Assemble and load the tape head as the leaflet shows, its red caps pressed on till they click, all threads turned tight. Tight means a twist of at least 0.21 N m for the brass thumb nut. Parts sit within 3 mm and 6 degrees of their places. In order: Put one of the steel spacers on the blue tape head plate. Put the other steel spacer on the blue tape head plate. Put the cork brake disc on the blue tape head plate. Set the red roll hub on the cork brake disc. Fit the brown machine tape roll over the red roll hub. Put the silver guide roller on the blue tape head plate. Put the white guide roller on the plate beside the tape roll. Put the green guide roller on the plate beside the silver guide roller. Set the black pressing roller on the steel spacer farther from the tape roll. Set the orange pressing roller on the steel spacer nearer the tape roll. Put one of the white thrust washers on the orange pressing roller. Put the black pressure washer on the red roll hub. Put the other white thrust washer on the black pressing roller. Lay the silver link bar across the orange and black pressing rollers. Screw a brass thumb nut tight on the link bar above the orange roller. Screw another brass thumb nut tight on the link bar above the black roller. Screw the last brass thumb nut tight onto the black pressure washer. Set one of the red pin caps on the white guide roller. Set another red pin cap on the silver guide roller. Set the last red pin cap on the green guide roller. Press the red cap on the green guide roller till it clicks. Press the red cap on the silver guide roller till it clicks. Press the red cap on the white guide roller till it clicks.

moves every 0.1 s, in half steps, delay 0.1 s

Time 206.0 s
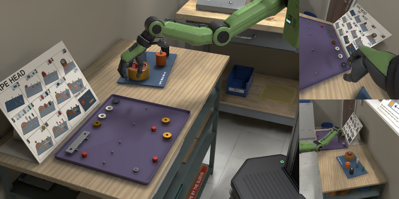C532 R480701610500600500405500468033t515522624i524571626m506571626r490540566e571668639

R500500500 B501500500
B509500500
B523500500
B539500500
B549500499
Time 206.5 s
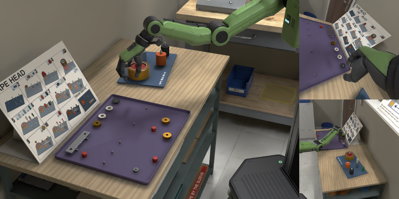C532 R472700609500600500405500468034t515522624i524571626m506571626r490540566e562668638

B554500499
B552500500
B544500500
B531500500
B515500500
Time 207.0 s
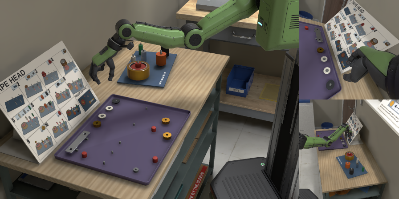C532 R448701604501600500405501468034t515522624i524571626m506571626r490540566e538668633

B503500508
B499500524
R504496499 B499500541
R498502494 B500500547
R496504495 B500500540
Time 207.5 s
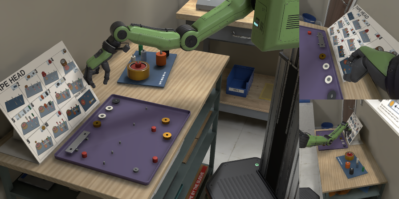C532 R448700589500600500408500460034t515522624i524571626m506571626r490540566e536668623

B500500523
R502496506
R500498506
hold
hold
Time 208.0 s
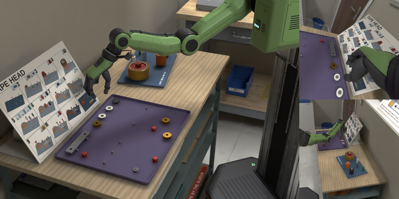C532 R450701578500600500411500455034t515522624i524571626m506571626r490540566e535668620

hold
hold
hold
hold
R500502500
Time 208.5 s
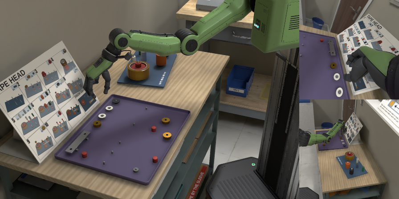C532 R450701578500600500411500455034t515522624i524571626m506571626r490540566e536668620

R502510499
R504522499
R504538499
R504552499
R502566499
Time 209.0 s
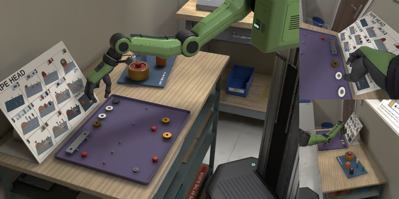C532 R451710578501600500411500455034t515522624i524571626m506571626r490540566e537671620

R502576499
R501568502
R501554502
R500538500
R502524499
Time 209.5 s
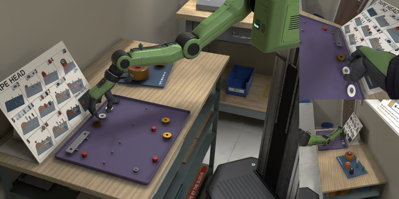C532 R451725578501600500411501455034t515522624i524571626m506571626r490540566e538672621

R500512500
R500506500
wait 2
Rt500506500i500494500m500494500
hold
Ri500493500m500494500
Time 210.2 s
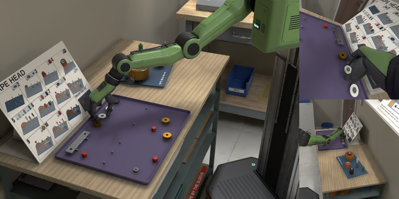C532 R451726578500600500411500455028t515525625i524568626m506568626r490540566e538672621

Rt500500499i500493500m500499500
Rt500502499i500498499m500498499
Rt500508498i499498498m500496498r500500499
Rt501513497i499497498m500495498r500500497
Rt501511498m500496499
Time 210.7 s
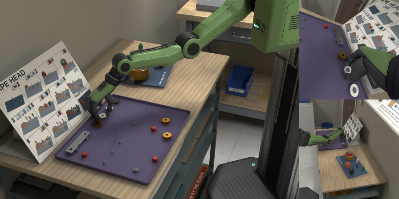C532 R451726578500600500411500455023t515526624i524564625m506565625r490540565e538672621

Rr500500497
Rr500500497
Rm500495498r500500497
Ri499495499r500500497
Rr500501497
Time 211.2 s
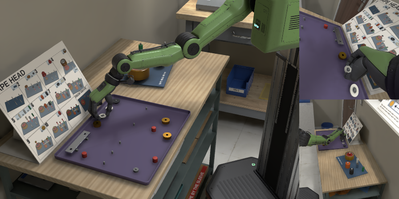C532 R451726578500600500411500455023t515527624i524564625m507566626r490541561e538672621

R500494500t501510498
R500484500r500501497
R500468500t501511498m499495498
R500450500r500501498
R509432512m500494498
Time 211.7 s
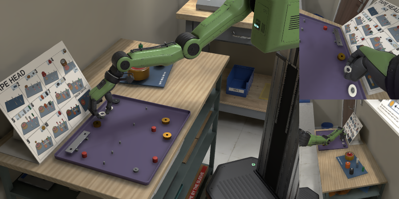C532 R451721578500600500411500455023t515527624i524564625m506565625r490542556e538673621

R524422529500502500500
R540424551500506500500t501512497i499494499r500501500
R553434567500510500500
R561452579500512500500
R566468586502516499500
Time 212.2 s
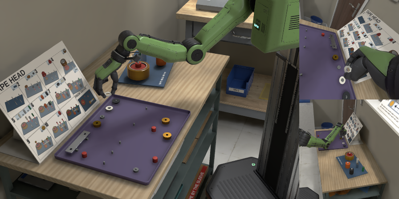C532 R460703590499600499409499460023t515527625i524564626m506565625r490543556e545685627

R570482589501520497500
R570492589501522497500
R569500591501524497500
R569502591501528497500
R564504584500528500500
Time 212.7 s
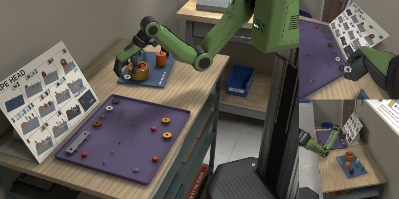C532 R481699615500600500402500481023t515527625i524564626m506565625r490543556e556698642

R558504576500526500500
R546504561501522497500
R533504545501518497500
R521506531501512497500
R512506519502508499500
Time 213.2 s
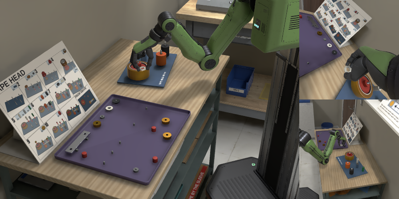C532 R492700629500600500400500498023t515527625i524564626m506565625r490543556e563703654

R506502510500504500500
hold
R501500502
hold
hold
B500500496
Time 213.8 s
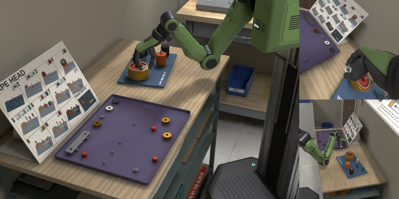C532 R493701631500600500400500501023t515527625i524564626m506565625r490543556e564704656

B500500485
R500500500 B500500468
R501500502 B500500452
B500500441
R501500502 B500500434
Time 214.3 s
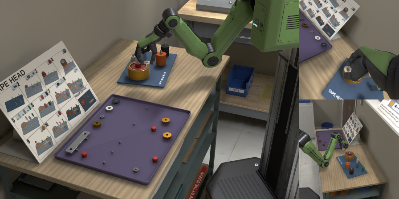C532 R496701649500600500401500514023t515527625i524564626m506565625r490543556e569704665

R501500502500502500500 B500500431
B500500431
R500500500500500500500 B500500437
B500500447
B500500460
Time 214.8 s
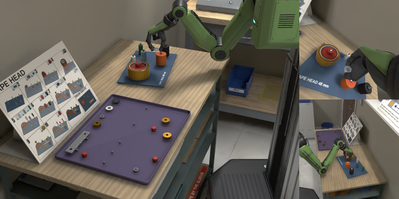C532 R509701684500600500408500539023t515527625i524564626m506565625r490543556e583704679

B500500476
R499500498
R499500496
hold
hold
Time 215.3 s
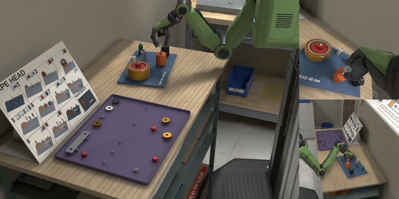C532 R511701686500600500409500542023t515527625i524564626m506565625r490543556e586704681

hold
R501508504
R504516505
R503516503
R501512502
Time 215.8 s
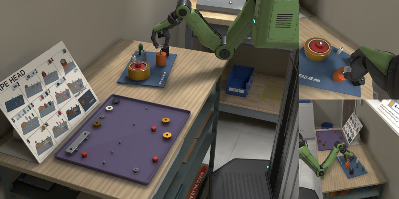C532 R511703687500600500409500542023t515527625i524564626m506565625r490543556e587705681

R500508500
R500506500
hold
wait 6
R499502498
R499504498
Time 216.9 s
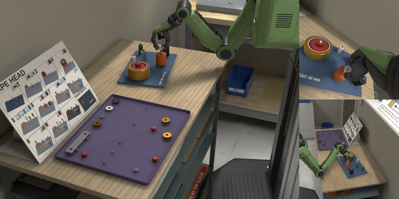C532 R511705687500600500409500542023t515527625i524564626m506565625r490543556e588705681

R499508498
R499510498
R499512498
R502512499
R502512499500498500500
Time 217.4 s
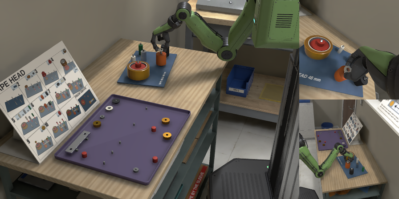C532 R511707687500600500409500541023t515527625i524564626m506565625r490543556e590706680

R500510500
R500508500
R500506500
R500504500
hold
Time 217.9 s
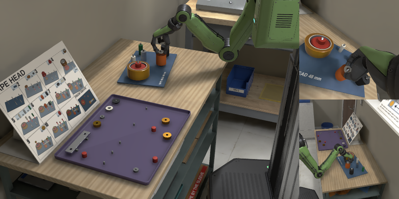C532 R511709687500600500409500541023t515527625i524564626m506565625r490543556e591706680

hold
hold
R500502500t501506499i500497499m500498500
Rt499500500i500499500m500499500
Rt500498500i500502500m500501500
R500498500t500498500i500503500m500503500
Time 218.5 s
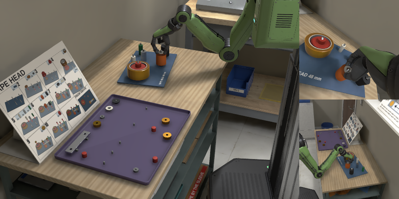C532 R511710687500600500409500541025t515526625i524564626m506566626r490543556e592706680

R500490500t500497500i500504500m500504500
R500478500t500494500i500509500m500508500r500499502
R499462498500502500500t500495500m500505500r500498506
R493454494500500500500i500505500r500497507
R476464473500486500500i500501500r500498506
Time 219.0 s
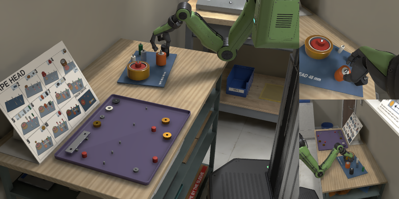C532 R511704687500600500409500541039t515520625i524574626m507574626r490542560e587704680

R459480450500472500500r500499504
R446490435500466500500r500500503
R440494429500464500500t500501500
R438496426500464500500
R437496424500464500500
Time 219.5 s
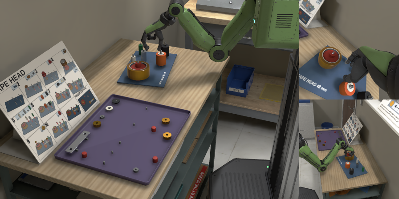C532 R498699672500600500401500516039t515520625i524574626m507574626r490540566e574700666

R434498421500466500500
R433500417498468501500
R433500417499470503500
R433500419499472503500
R434500421498476501500
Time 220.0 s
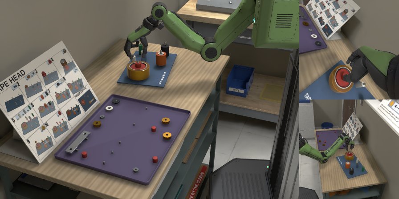C532 R480699651500600500401500485039t515520625i524574626m507574626r490540566e562690652

R437502422498480501500
R445504432499484503500
R454504445501488502500
R466502458500492500500
R476502471500494500500
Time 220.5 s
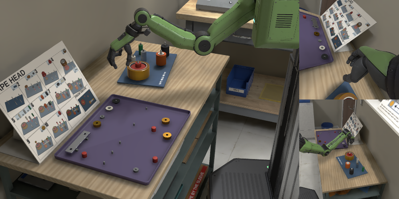C532 R465700633501600500405501469039t515520625i524574626m507574626r490540566e553679645

R486504480
R491504488
hold
hold
R500500500
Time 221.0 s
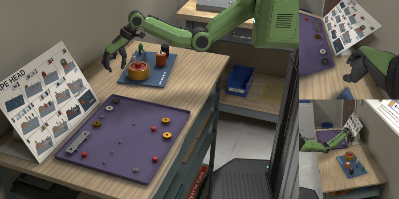C532 R462701630501600500406501467039t515520625i524574626m507574626r490540566e552677645

hold
B500500501
B500500511
B500500528
R500500496 B500500543
B500500546
R499500498501500502500 B500500536
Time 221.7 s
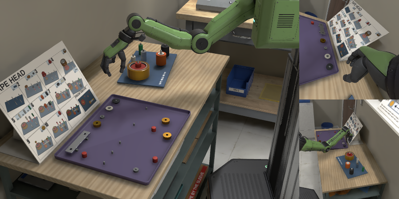C532 R462701614501600500409500459039t515520625i524574626m507574626r490540566e550677635

B500500517
R500500506500500500500
hold
hold
hold
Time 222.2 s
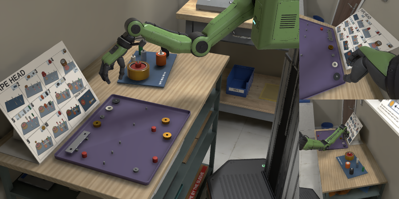C532 R462701606500600500411500454039t515520625i524574626m507574626r490540566e549677633

hold
hold
R502510499
R501522497
R503540497
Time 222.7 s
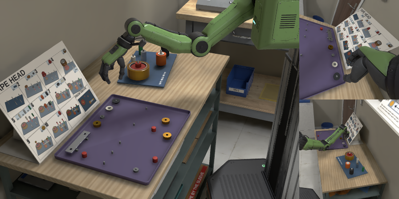C532 R462702606500600500411500454039t515520625i524574626m507574626r490540566e550678633

R503552497
R502568499
R500574500
R500568500500502500500
R500554500
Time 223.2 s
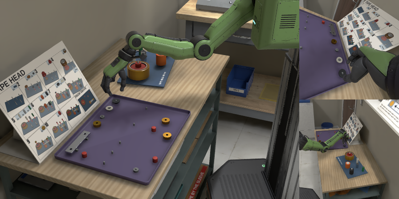C532 R463718605500600500411500455039t515520625i524574626m507574626r490540566e553682634

R502538499
R502524499
R500512500
R500508500
hold
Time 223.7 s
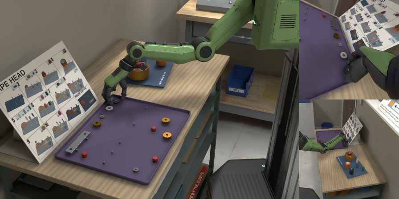C532 R463726605500600500411500455039t515520625i524574626m507574626r490540566e554683634

hold
hold
Rt500506500i500493500m500494500
hold
Rt500506499i500493499m500494499
Rt500501499i500493499m500498499
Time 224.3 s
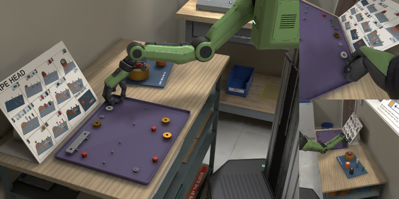C532 R463726605500600500411500455029t515524625i524568626m507569626r490540566e554683634

Ri500496500
Rt501506499i499498500m500497499
Rt501511498i499498499m500495499r500500498
Rt501514497i499496498m500494498r500500497
Ri499495498r500500497
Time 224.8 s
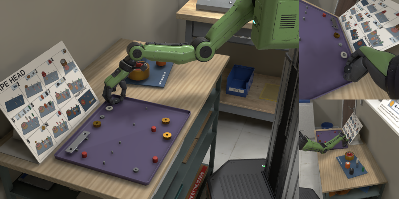C532 R463726605500600500411500455027t515525624i524566625m507568626r490540564e554683634

Rr500500497
Rr500500497
Rr500500497
hold
R500494500r500501497
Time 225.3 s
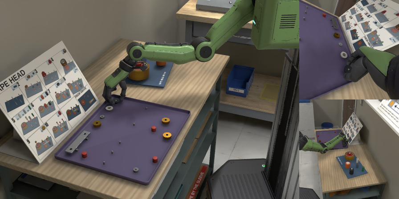C532 R463726605500600500411500455027t515526624i523566625m507568625r490540560e554683634

R500484500
R500470500
R500458500r500501498
R503442507
R509428522500502500500
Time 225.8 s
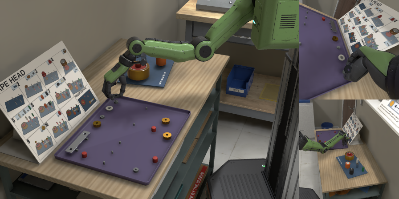C532 R463717606500600500411500455027t515526624i523566625m507568625r490542556e553682634

R518426545500508500500
R527436567500514500500
R533450582500518500500
R534466590502522499500
R536480596501526497500
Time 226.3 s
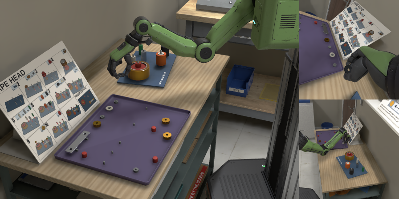C532 R470702623499600500405499467027t515526624i523566625m507568625r490542556e556688641

R537492597501530497500
R537500599500532500500
R537502599500534500500
R536504591501532497500
R532504580501530497500
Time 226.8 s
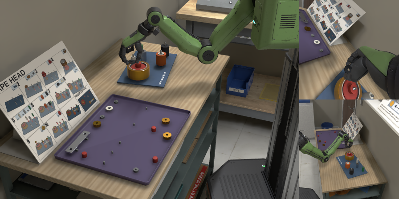C532 R480701649500600500400500496027t515526624i523566625m507568625r490542556e563696656

R523506564500524500500
R517510547500518500500
R510512530502512499500
R505512513
R501510502
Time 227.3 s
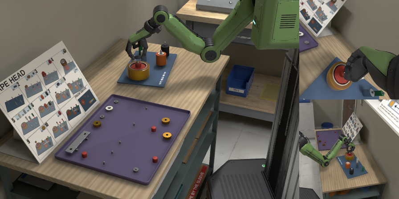C532 R484703660500600500401500511027t515526624i523566625m507568625r490542556e567699664

R500508500
hold
R500500500500500500500
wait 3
Rt500511498i500495499m499493498r500501500
hold
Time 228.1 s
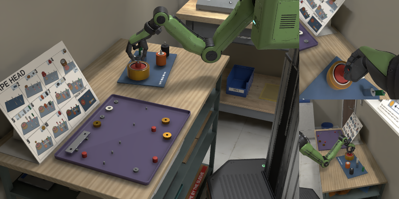C532 R484704660500600500401500511027t515526624i523566625m507568625r490542556e567699664

hold
hold
hold
R499504498
R501510497
R501512497500498500500
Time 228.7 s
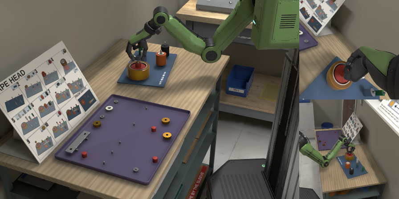C532 R484705659500600500401500511027t515525624i524566625m506568625r490543556e568700664

R501512497
R500510500
R500510500
R500510500
R500512500
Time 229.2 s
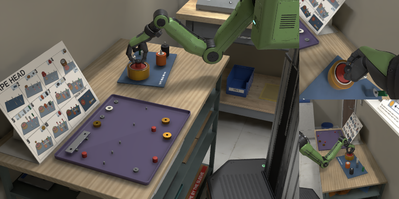C532 R484708659500600500401500510027t515525624i524566625m506568625r490543556e569701663

R500510500
R500506500
R500502500
R500502500
hold
hold
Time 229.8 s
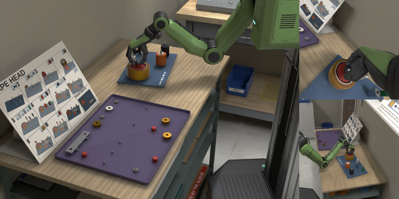C532 R484710659500600500401500510029t515524625i524567625m506569626r490543556e570701663

R500502500t500509498i499497499m500496499
Rt500503500i500499500m500498500
Rt500499500i500501500m500501500
R500500500t500498500i500502500m500502500
R500490500t500497500i500503500m500503500
R499476498t500496500i500504500m500504500
R498460494500498500500t500495500i500507500m500506500r500498504
R493456483500494500500i500506500r500497506
R479468452500482500500r500497507
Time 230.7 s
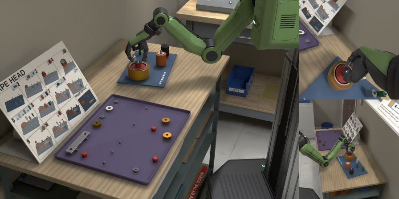C532 R483702657500600500400500507042t514518625i524575625m506576626r490540561e566698662

R466486421500470500500i500502500r500499506
R460496400500464500500
R458498394500462500500
R458498394500464500500
R458498394498468501500r500500501
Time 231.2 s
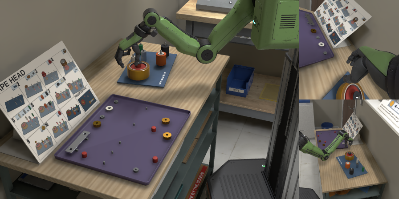C532 R472701630501600500404501474043t514518625i524576625m506576626r490540565e557690646

R458502394498470501500
R458506394501472502500
R458514394499476503500
R459522398498480501500
R463532407500484500500
